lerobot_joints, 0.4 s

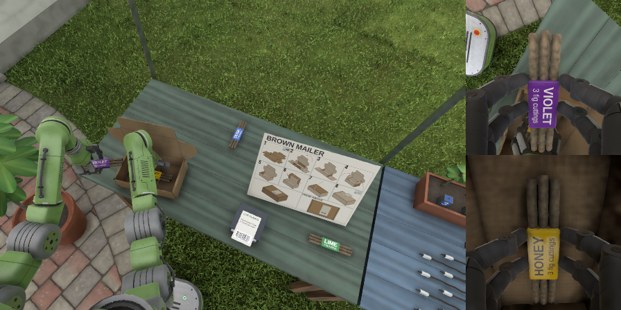R joints -28 29 34 28 37 -113 -115, 571 62 33, -1 -1 -100, -100 0 1, 32, tips 18 -23 146, 18 24 146, -18 24 146, -18 -24 146. L joints 7 -15 77 59 65 -153 -102, 509 243 165, 11 0 -99, 93 34 10, 31, tips 18 24 146, 18 -24 146, -18 -24 146, -18 24 146. Torso joints 775. Base. Camera 175 -336 1079, 48 8 -88, 22 -97 3
{"right_j1.pos": -28.0, "right_j2.pos": 29.3, "right_j3.pos": 34.5, "right_j4.pos": 28.1, "right_j5.pos": 36.9, "right_j6.pos": -112.9, "right_j7.pos": -115.2, "right_grip.pos": 25, "right_thumb_x.pos": 18.4, "right_thumb_y.pos": -23.3, "right_thumb_z.pos": 146.3, "right_index_x.pos": 18.4, "right_index_y.pos": 24.4, "right_index_z.pos": 145.9, "right_middle_x.pos": -18.4, "right_middle_y.pos": 23.7, "right_middle_z.pos": 146.2, "right_ring_x.pos": -18.4, "right_ring_y.pos": -24.1, "right_ring_z.pos": 146.1, "left_j1.pos": 6.5, "left_j2.pos": -15.2, "left_j3.pos": 77.2, "left_j4.pos": 58.8, "left_j5.pos": 65.0, "left_j6.pos": -152.7, "left_j7.pos": -102.0, "left_grip.pos": 25, "left_thumb_x.pos": 18.4, "left_thumb_y.pos": 23.7, "left_thumb_z.pos": 145.8, "left_index_x.pos": 18.4, "left_index_y.pos": -23.6, "left_index_z.pos": 146.0, "left_middle_x.pos": -18.4, "left_middle_y.pos": -23.7, "left_middle_z.pos": 146.1, "left_ring_x.pos": -18.4, "left_ring_y.pos": 23.5, "left_ring_z.pos": 146.5, "t1.pos": 774.6, "forward.pos": 0.0, "left.pos": 0.0, "turn_left.pos": 0.0}

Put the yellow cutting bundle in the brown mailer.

{"right_j1.pos": -27.8, "right_j2.pos": 28.6, "right_j3.pos": 34.6, "right_j4.pos": 28.6, "right_j5.pos": 36.6, "right_j6.pos": -112.4, "right_j7.pos": -115.5, "right_grip.pos": 30, "right_thumb_x.pos": 18.4, "right_thumb_y.pos": -26.0, "right_thumb_z.pos": 146.1, "right_index_x.pos": 18.4, "right_index_y.pos": 27.4, "right_index_z.pos": 146.1, "right_middle_x.pos": -18.4, "right_middle_y.pos": 26.6, "right_middle_z.pos": 146.3, "right_ring_x.pos": -18.4, "right_ring_y.pos": -26.7, "right_ring_z.pos": 146.1, "left_j1.pos": 6.5, "left_j2.pos": -15.2, "left_j3.pos": 77.2, "left_j4.pos": 58.7, "left_j5.pos": 65.0, "left_j6.pos": -152.7, "left_j7.pos": -102.0, "left_grip.pos": 13, "left_thumb_x.pos": 18.4, "left_thumb_y.pos": 16.2, "left_thumb_z.pos": 143.5, "left_index_x.pos": 18.4, "left_index_y.pos": -11.1, "left_index_z.pos": 142.5, "left_middle_x.pos": -18.4, "left_middle_y.pos": -11.1, "left_middle_z.pos": 142.6, "left_ring_x.pos": -18.4, "left_ring_y.pos": 11.2, "left_ring_z.pos": 143.2, "t1.pos": 774.6, "forward.pos": 0.0, "left.pos": 0.0, "turn_left.pos": 0.0}
